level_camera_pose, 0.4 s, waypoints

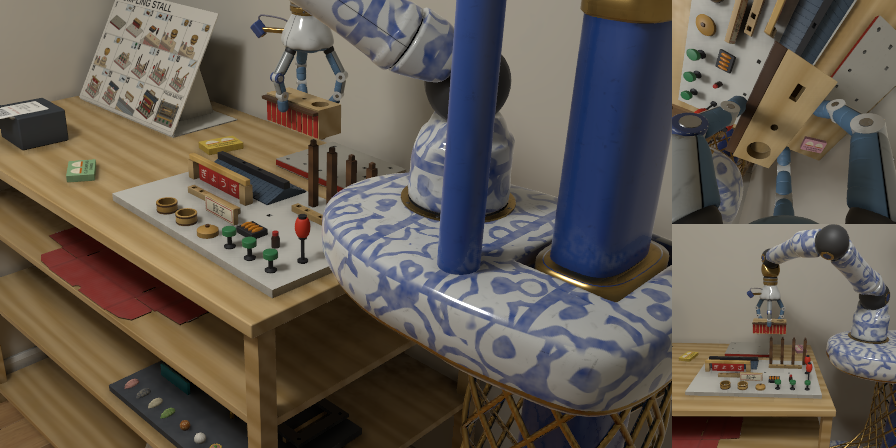R -44 425 1409, 0 100 0, 74 0 68, 78, tips 0 -54 147, 38 21 146, -38 22 147. Base. Camera 647, 1 43 90, 100 -1 0
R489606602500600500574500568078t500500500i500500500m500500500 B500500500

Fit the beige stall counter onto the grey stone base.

R501617635500600500574500568063t500512499i497492499m503492499
